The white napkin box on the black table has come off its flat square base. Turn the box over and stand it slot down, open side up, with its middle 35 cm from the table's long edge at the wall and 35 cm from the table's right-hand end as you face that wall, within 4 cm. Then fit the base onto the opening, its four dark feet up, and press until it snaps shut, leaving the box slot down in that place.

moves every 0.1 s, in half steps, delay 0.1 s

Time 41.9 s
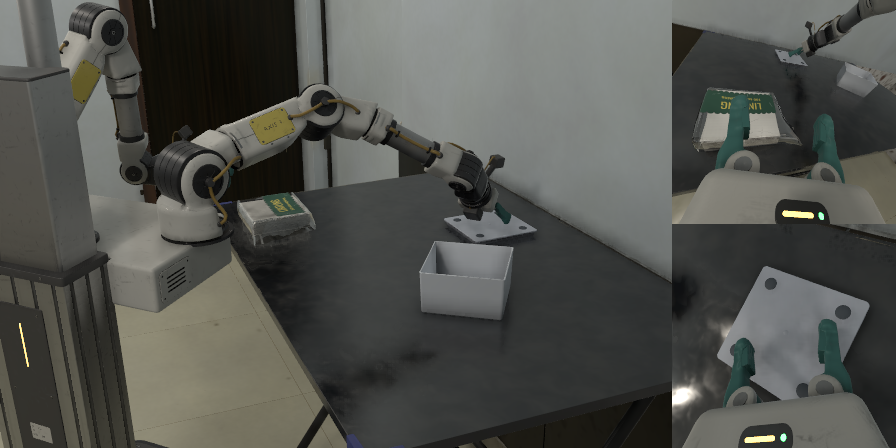C521 R573655665537571560585500448072e483584626 L434630674599515504504499400072e379545652

R490518497500502500500
R478506486500504500500
R470506480500506500500
R466506478499506502500
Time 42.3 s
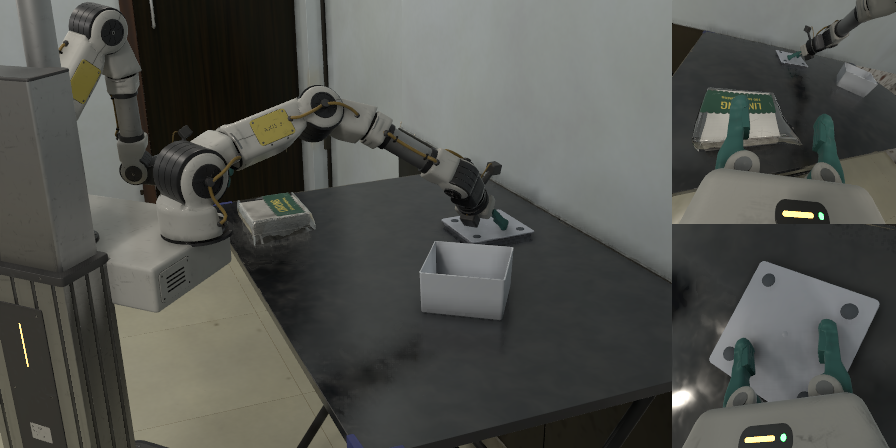C521 R572659665538571560585500447072e483585627 L434630674599515504504499400072e379545652

R463506476497506501500
R459506474497506501500
R458506473499506502500
R458506473499506502500
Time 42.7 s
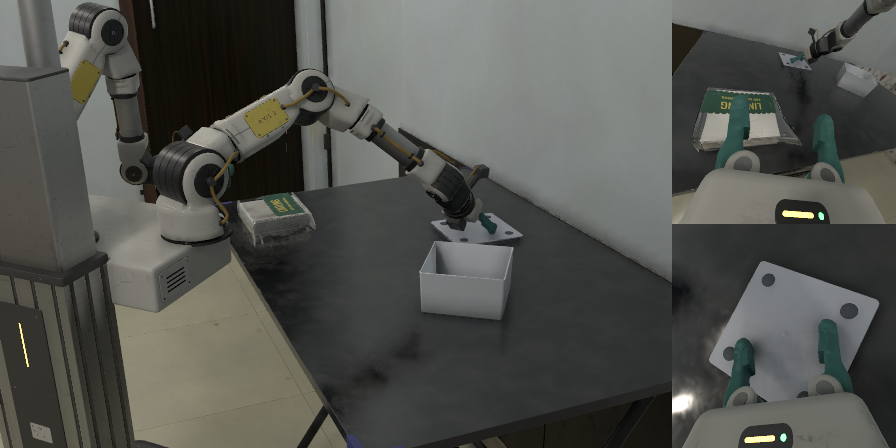C521 R564659660541570558582500442072e479578628 L434630674599515504504499400072e379546652

R458506473499506502500
R457506470497508501500
R457506470497508501500
R458506473499506502500
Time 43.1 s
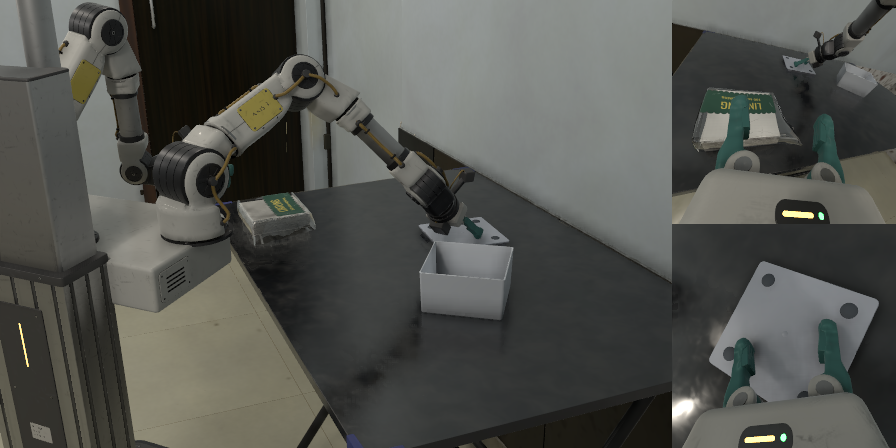C521 R557659656544570556579500439072e475571628 L434630674599515504504499400072e379546652

R458506473499506502500
R459506471497506501500 L501498498498500499460
R457506470497506501500 L511498492493498501460
R458506473499506502500 L525498486484494501460
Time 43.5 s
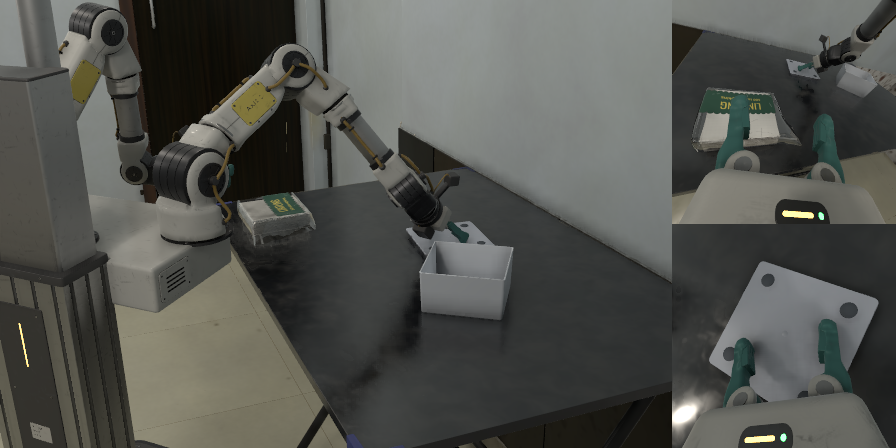C521 R548659649547570554576499434072e471566629 L435630674599515504504498400072e379546652

R458506473499506502500 L541498478477492501500
R460506472497506501500 L552500473470490502466
R461506475497506501500 L559500470465490502500
R463506476499506502500 L559498470463488501500
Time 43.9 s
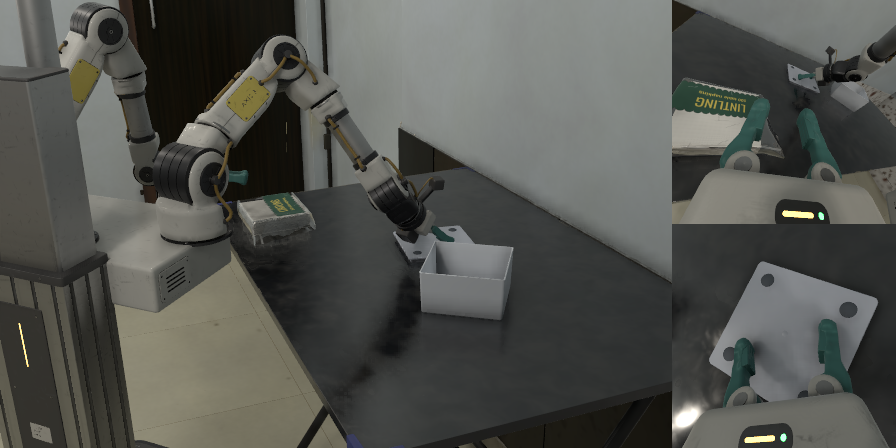C521 R541659645549570552573500431072e467562629 L443630670598517506509483402032e381545650

R466506478499506502500 L559498470462488503500
R472502481e492486494 L560500468464488504500
R483484489498502504500 L560502468465490502500
R496464495499502506490 L560504468463490501500
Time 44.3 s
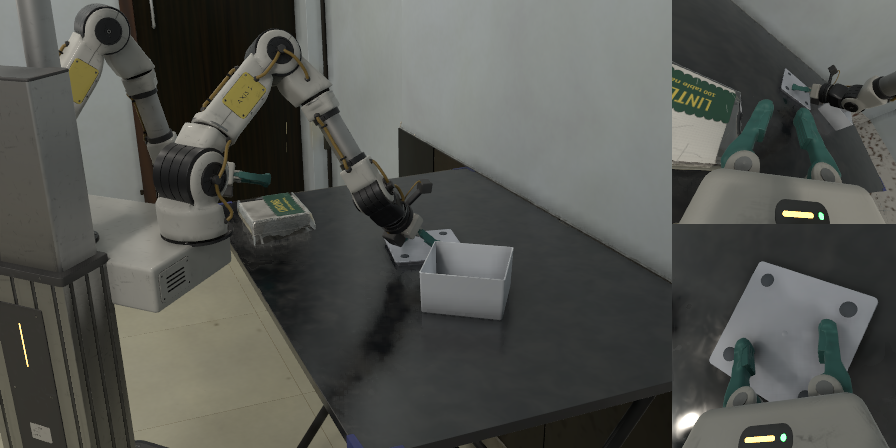C521 R535659640551570549570500428072e465559628 L457630664597521509518456412024e383545646

R510460503502504517460 L559506470462488503500
R522472505504506527460 L558508467462488503500
R531484505505508534460 L558514467463488501500
R534492504504508536473 L559516470463490501500
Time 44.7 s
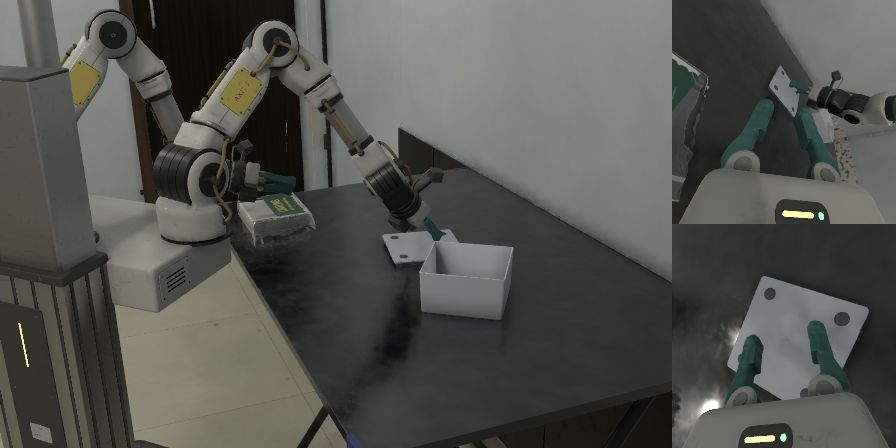C521 R538652641542576549567511426037e464554622 L470632657596525511525434429024e387547644

R532494503504508536500 L559520470462488503500
R529494504504508536500 L559522470464488504500
R529492504505510537500 L557524469465490502500
R531494505505510537500 L559526470463490501500
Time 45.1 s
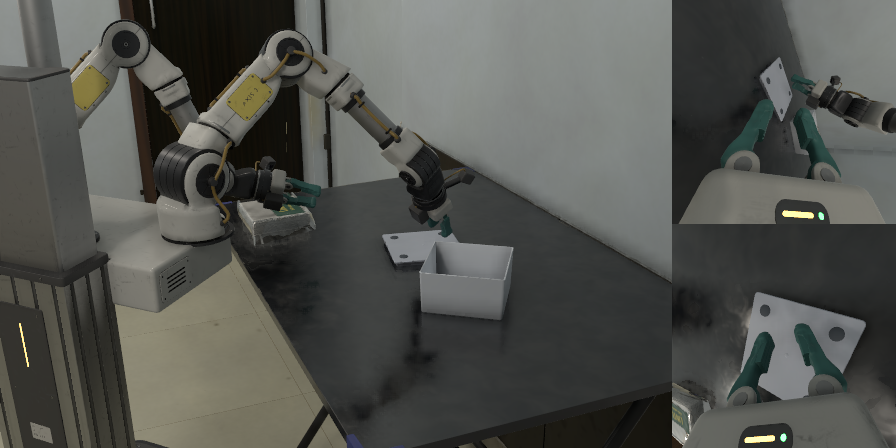C521 R545651642524583550557529423024e470558621 L483636651595529512531419450024e393552644

R531494505504510536500 L559530470463488501500
R531494505504508536500 L557532469464488504500
R531492505505508537500 L557532469464490504500
R531492505505510537500 L559532470463490501500
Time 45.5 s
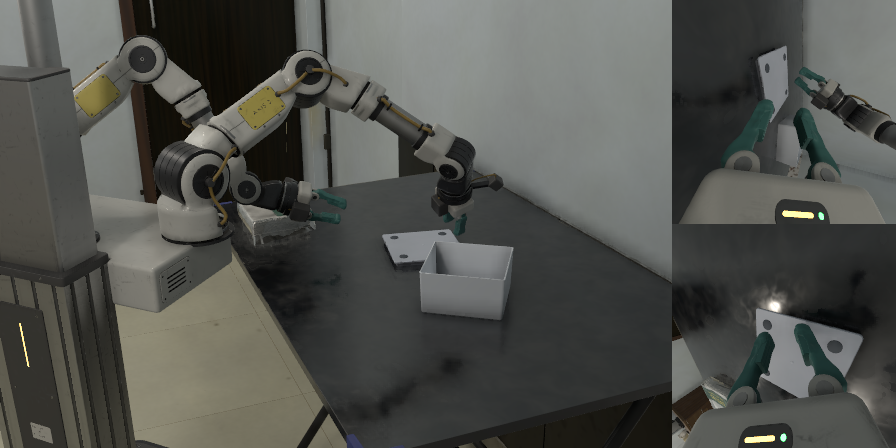C521 R552651643507586551544543421024e479568621 L494642646594533511535410472024e401560645

R530494507506510535500 L561532469463488501500e535558507
R527498510506508532500 L561532474468490501500
R514510516504506522500 L555528486479494500500
R502522522502504513500 L543522496488496501500
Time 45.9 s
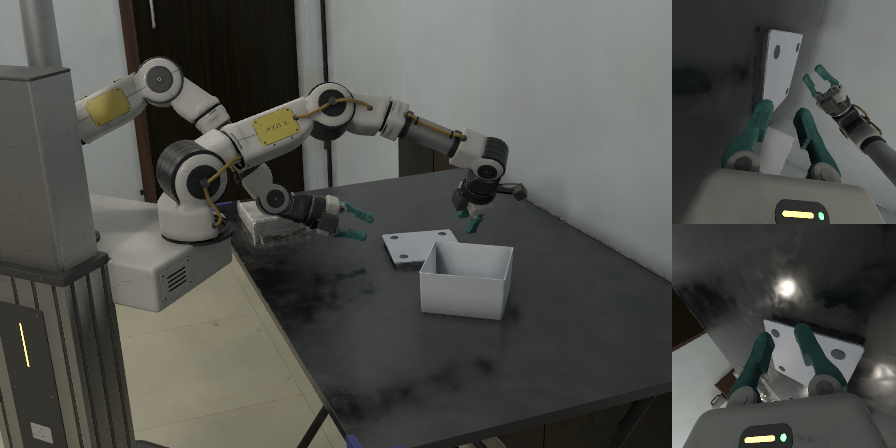C521 R559651645487583554525555420024e489582616 L509650639592537509537407500024e408571645

R497518519 L527510501
R497508510 L512504499
R498502504 L502500501
hold
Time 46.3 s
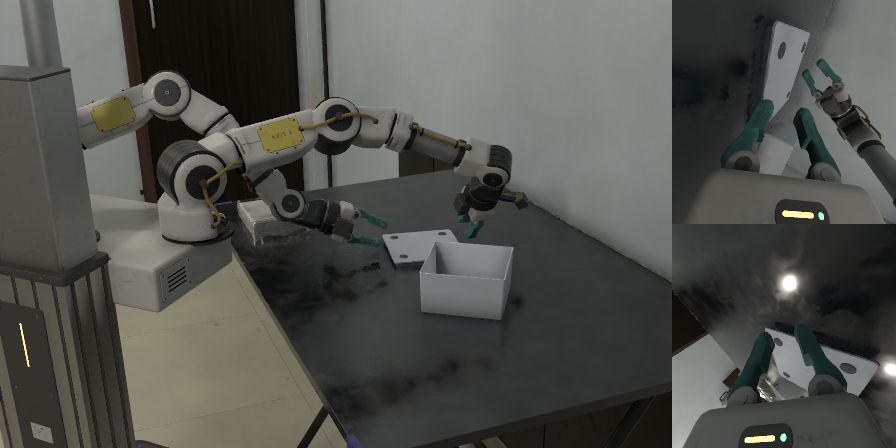C521 R559654648484582555522557421024e491588614 L514652639592538509538407504024e411578644

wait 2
L498498499
hold
R494504499500498500500 L502504501
R490516502500496500500 L508516502500498500500
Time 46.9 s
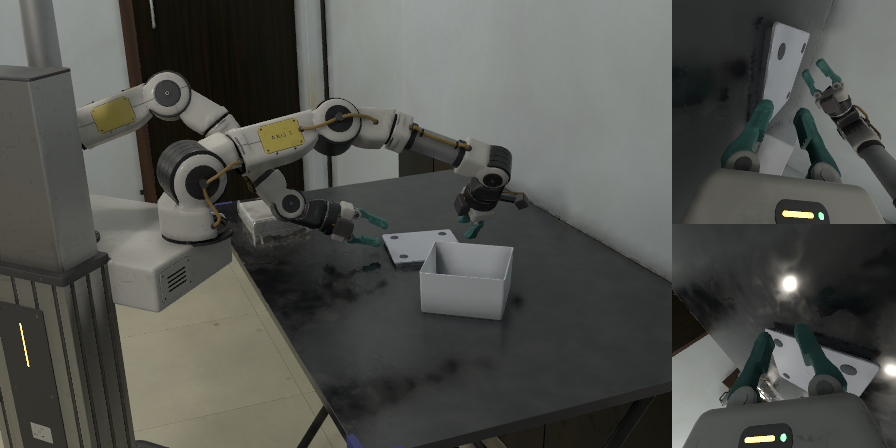C521 R559655648485582555522557421024e491588614 L514652639592538509538407504024e411578644

R485522503500496500500 L513524500500496500500
R482520504 L514522499500496500500
R481512501500498500500 L512512499
R482504500 L511504501
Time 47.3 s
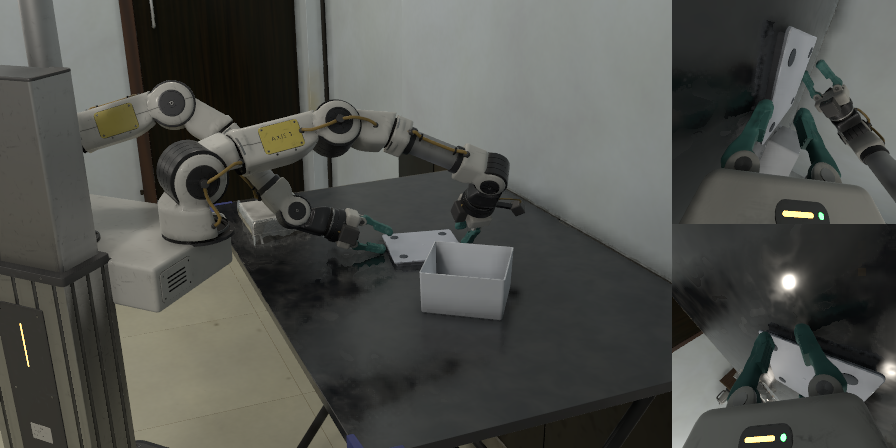C521 R557659649483582554524557421024e491589615 L517657639592538511538407504024e413583643

R486488497 L509488500
R488468496 L507468499
R494442490 L509440496
R496422482501504503500 L511416488500502496500
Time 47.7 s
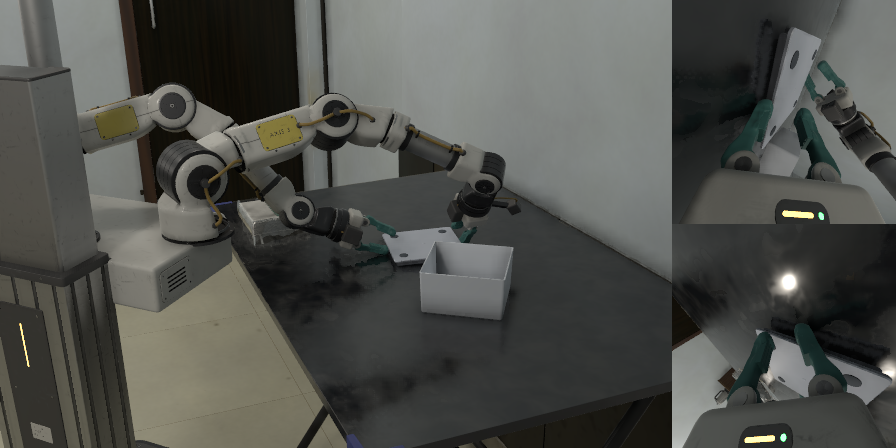C521 R555657649484582554525557421024e489586617 L518656639591539511539408505025e413582642

R499412468501506503500 L513406475500506496500
R502412454499508502500 L515408467502508496500
R506428437498512504500 L520422454502512496500
R510452421500516504500 L523446440501514498500
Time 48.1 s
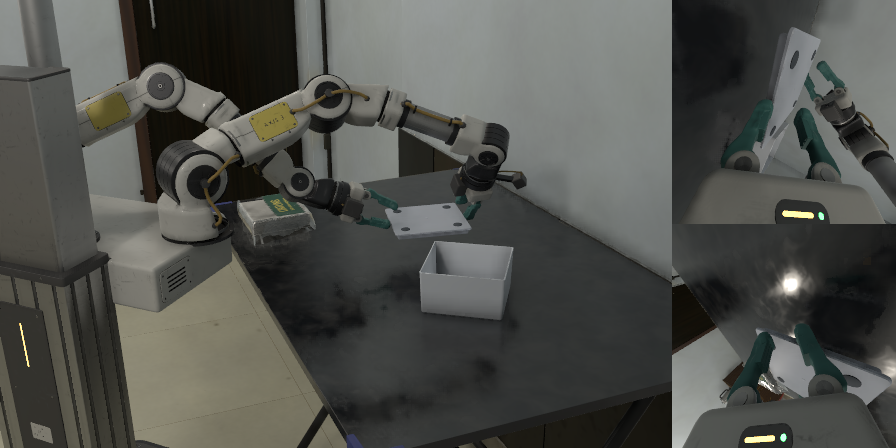C521 R557640643486582555522557421024e487577615 L520639635592539508539408503025e409572639

R514474408500516504500 L526468433499516497500e507512486
R515490402501518503500 L527482426500518496500
R515498402501518503500 L527492426500518496500
R514500401500518504500 L527494424500518496500
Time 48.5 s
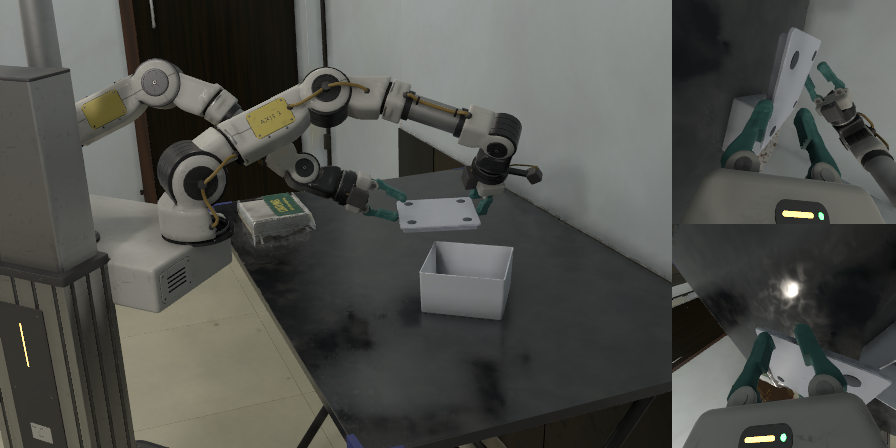C521 R561634628491582556514557419024e489573608 L523633623592539499539408500025e410571635

R514500401500520504500 L527494424500518496500
R512500400501520503500 L528496422500520496500
R512500400499520502500 L529496423499520497500
R511502402501518503500 L528496425499518497500
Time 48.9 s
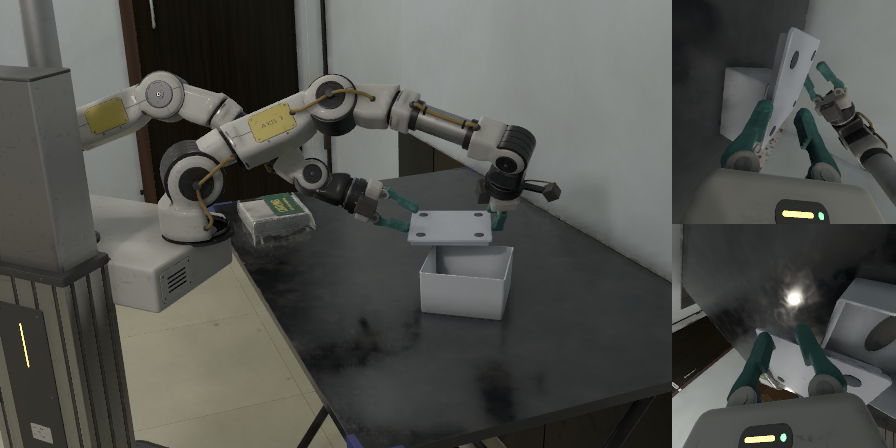C521 R566634605500582557502557418024e492575598 L528633606591539486538408494025e413576631

R510506413501518503500 L527500431500516496500
R504514432501514503500 L522506446500512496500
R500514457501510503500 L514508465500508496500
R496508478 L511502479498506495500
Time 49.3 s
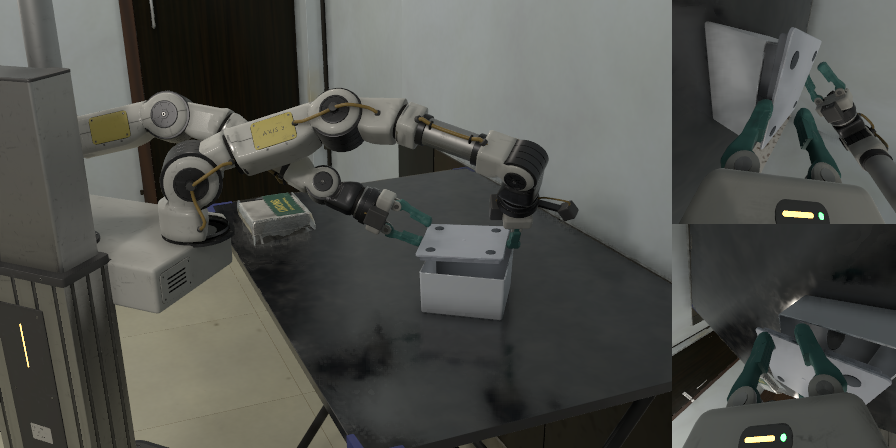C521 R570636587506582557493557418024e494580588 L532634593589540476538408489025e415585625

R494502490 L507498488
hold
R490500502
hold
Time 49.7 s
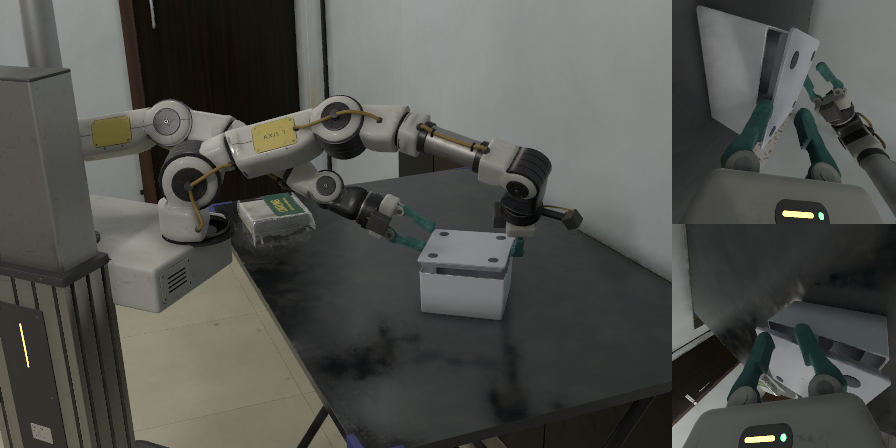C521 R571637584508582557491557418024e495581586 L533635590588539473537408489025e416588625

hold
R489504503505500507500 L505498496504498500500
R490508506510498512500 L505496496509498505500
R490512506511498510500 L503494495507498504500
R489510503 L505496496504498500500
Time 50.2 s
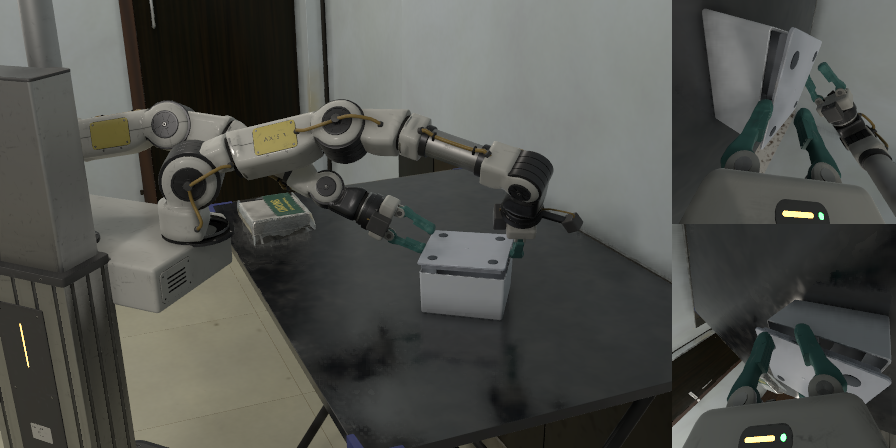C521 R571638584506581558491558419024e495584584 L533636590588541474539409487025e416588622

R490508502504500505500 L505502496
R491506500502500505500 L505502494
R493504496 L508500493
R494502495 L509498491
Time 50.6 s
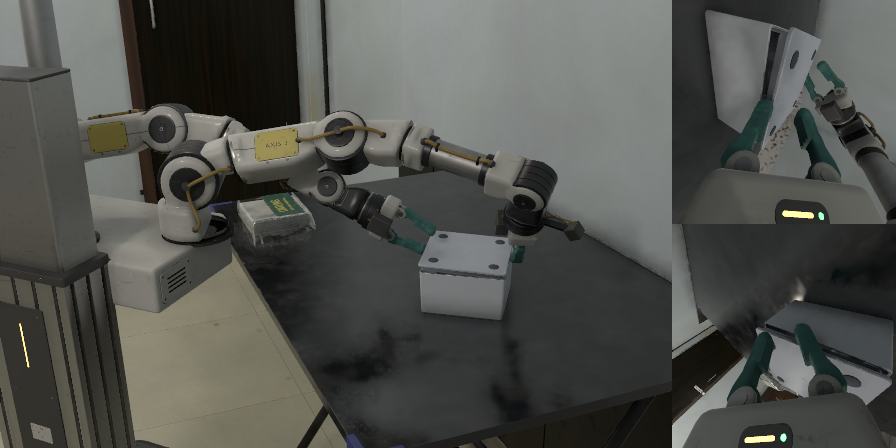C521 R571640584503579561490561421024e496587582 L533637590587544476541410484025e416588619

R492502498499500502500 L506498492
R491502500 L505500496498498495500
R488502501497502501500 L503502499497498494500
R488502501 L503504499494500495500
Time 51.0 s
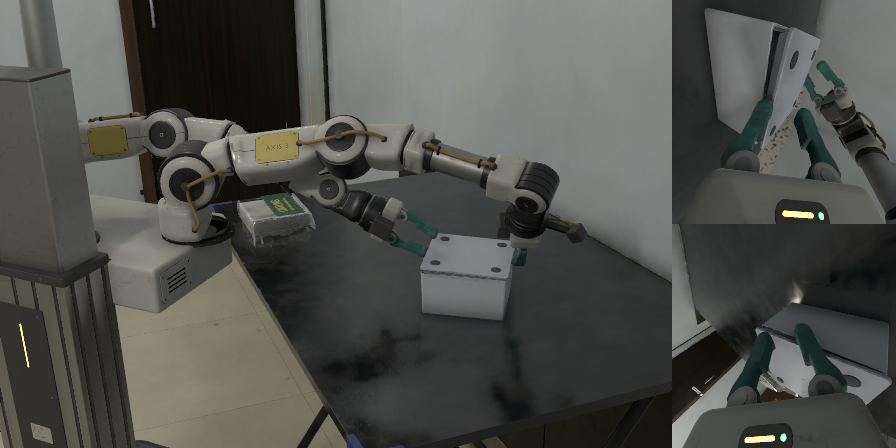C521 R572641583503580560491560421024e496589580 L534637588587544477541410485025e416590618

R489502503496500503500 L504502500
R489504503496500503500 L504502500495500493500
R490506502497500501500 L505502498
R490504502497500501500 L505502498497500494500
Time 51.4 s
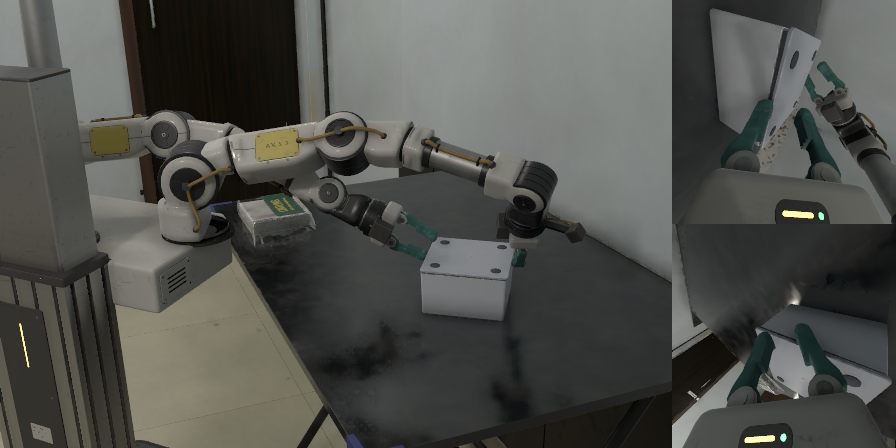C521 R571641583504581558491558419024e496587582 L534639589587542476540409487025e416591620

L504498497
L504498497497500496500
hold
hold
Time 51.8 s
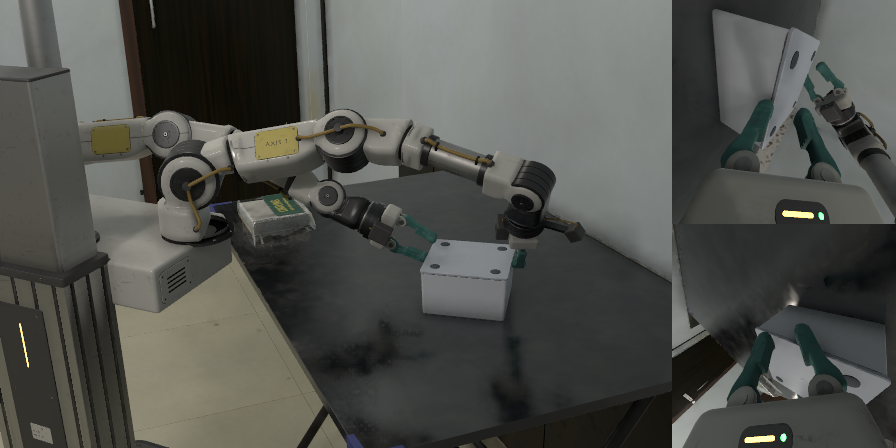C521 R571642583505582557492557418024e496587583 L534640589588541475539409489024e416592621

R496484498501504503500 L499502502498500495500
R500470496497504501476 L495500502499502493500
R483470498486504501500 L493498501
R460484504474502502500 L494496499499502497500
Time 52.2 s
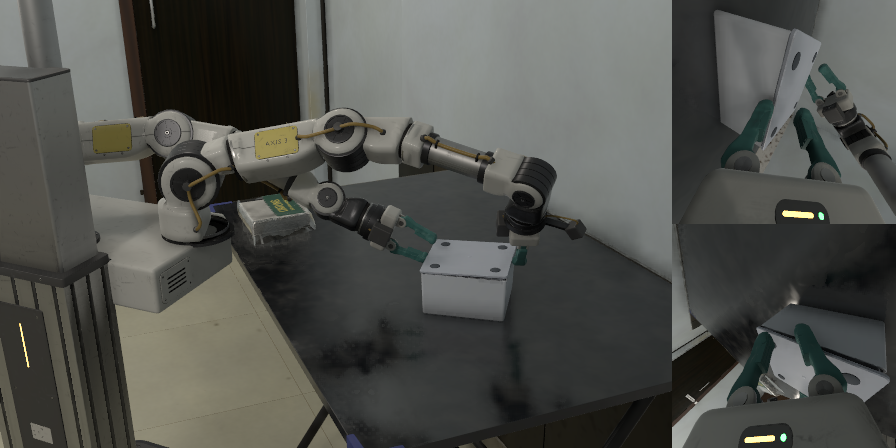C521 R572640582506583556490556418024e496586583 L533640589588539474537408489024e417592623

R441496505464500504500e474432579
R437502503461500505500
R438506501461500506500
R441506501461498506500
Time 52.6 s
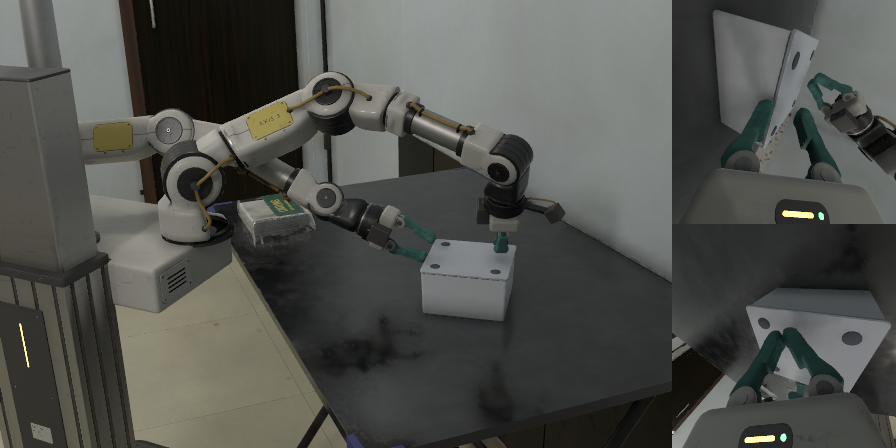C521 R562638583505593537489537408000e490572598 L533640589589538473536407489024e417592624

R447504502466498505500
R456504502473500504500
R470510500480500503500
R482518500487500502500
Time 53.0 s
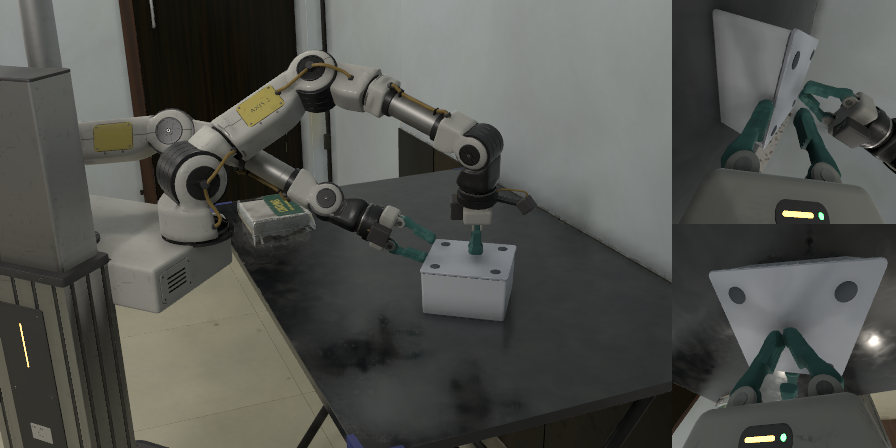C521 R552640584502599515488515402000e483566611 L533640589589538473536407489024e417592624

R492522498
R496522498
R496526498
R496530498
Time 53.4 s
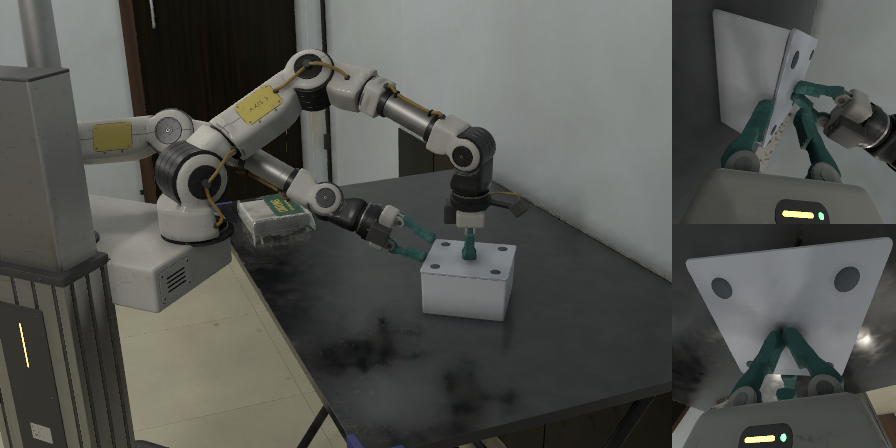C521 R550642584502600509488510401000e483567613 L533640589589537473536407489024e417592624

R498530499
hold
hold
hold
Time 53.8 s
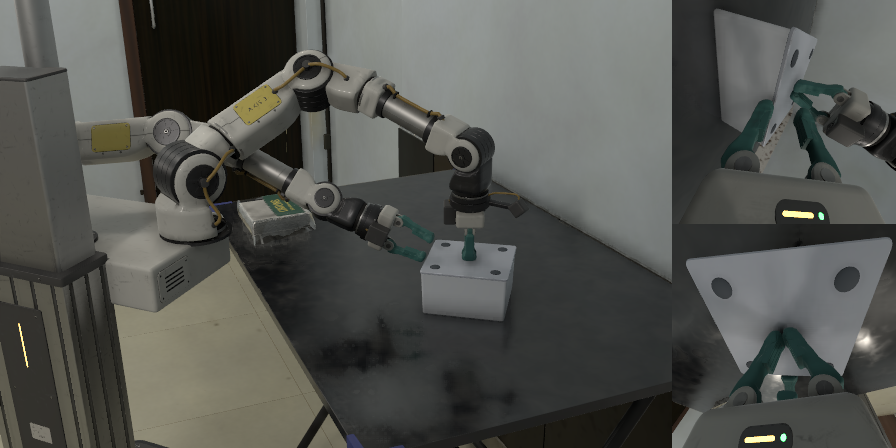C521 R550643584502600509488509401000e483567613 L532640589589537473536407489024e417593624

R496530498
hold
L504498500
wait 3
R496508498
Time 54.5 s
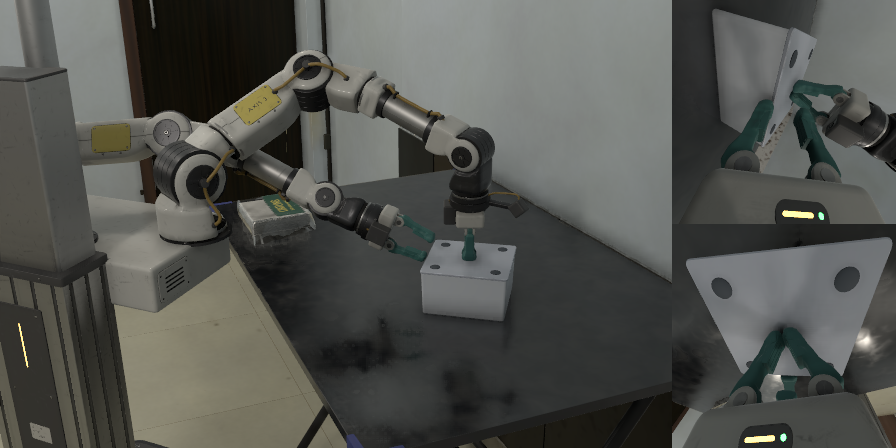C521 R550643584502600509488509401000e483567613 L533640589589537473536407489024e417593623

R501490498504500502524
R519480499513500500500
R538474497524500497500 L496496500
R549478497534500495500
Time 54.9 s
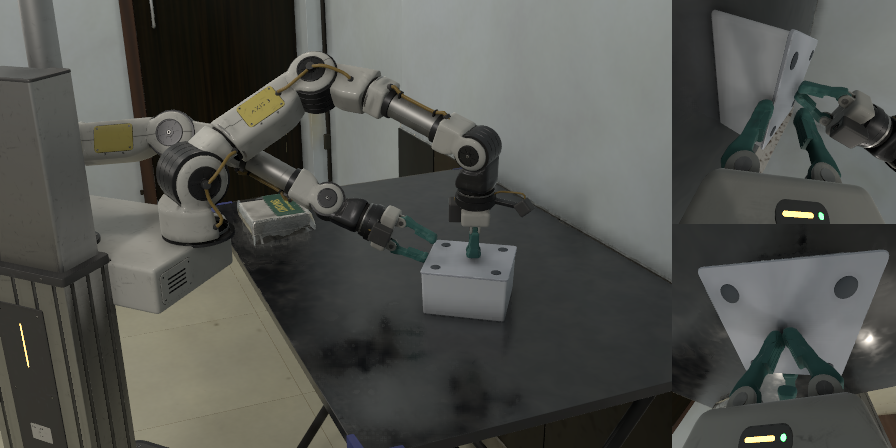C521 R553641583501599515488515402000e484567612 L534640589589538473536407489024e417593623

R555486495537500495500
R556488496537500495500
R555488495537500495500
R553490494537500495500
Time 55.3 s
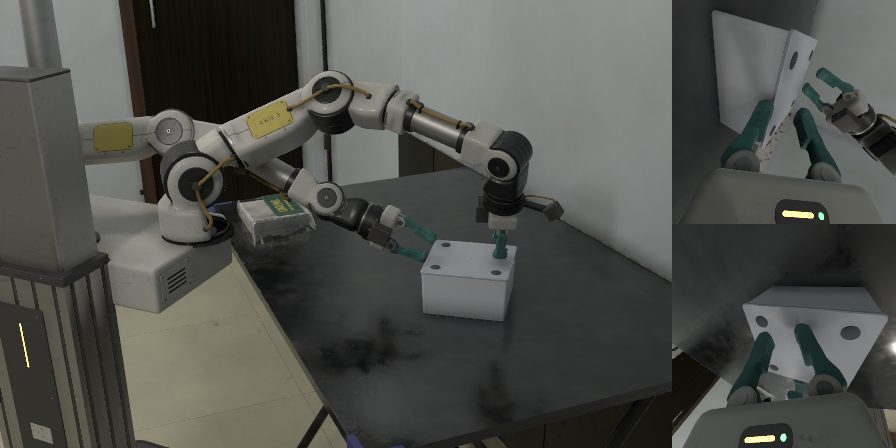C521 R565638583504592538489538408024e491573598 L533640589589538473536407489024e417593624

R548496494535500494500
R526514498525500495500
R504530500
R492524503505502498500 L497498501
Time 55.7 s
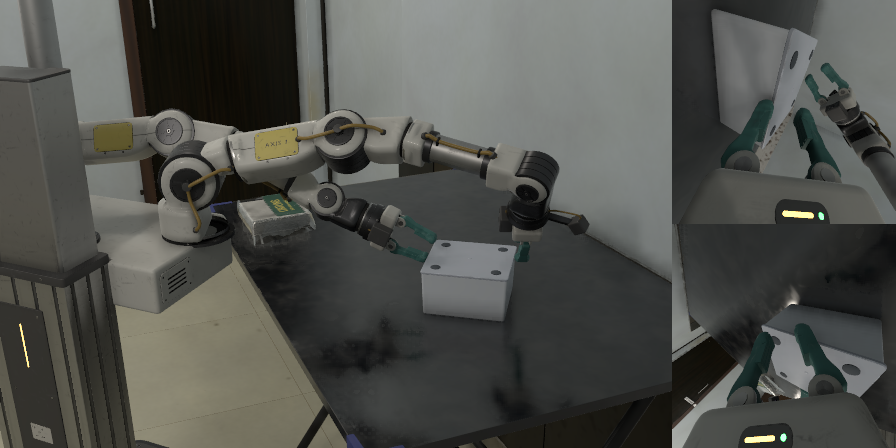C521 R573640582505583556490556418024e496586582 L534640589589538473536407489024e417593624

R486508504 L500498500
R486498504 L504498497
R486498504 L505498496
R487498502 L506496497
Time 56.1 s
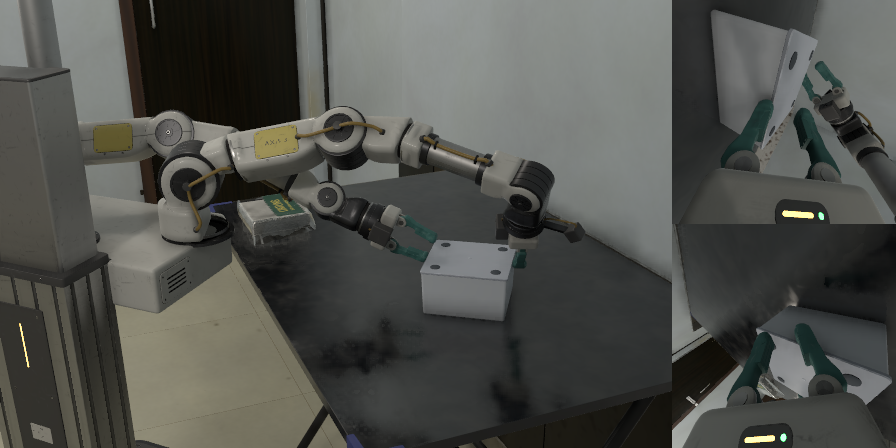C521 R572642582507582557490557418024e496585583 L534640589588538473537408489024e417593623

R487494502 L506492497
R489492503 L506490497
R489492503 L505488496
hold
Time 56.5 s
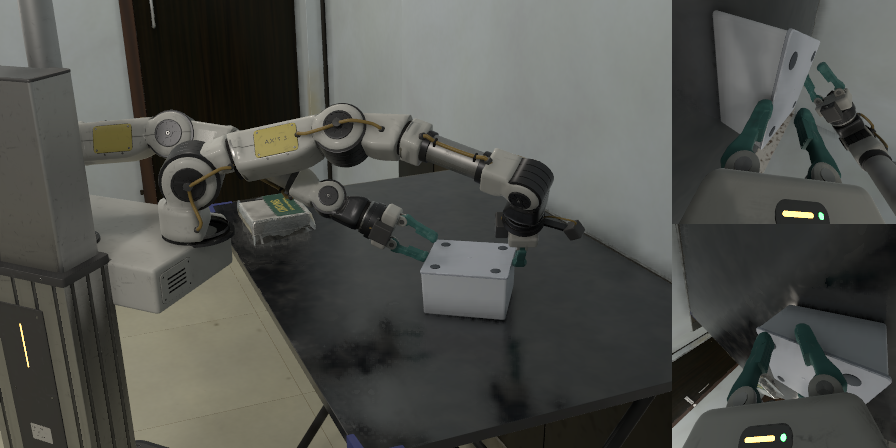C521 R572641582508582556491557418024e495584584 L534640589588539473538408488025e417593623

hold
hold
R489504503 L505498498
R492508503 L503502499
R505500498 L490492502
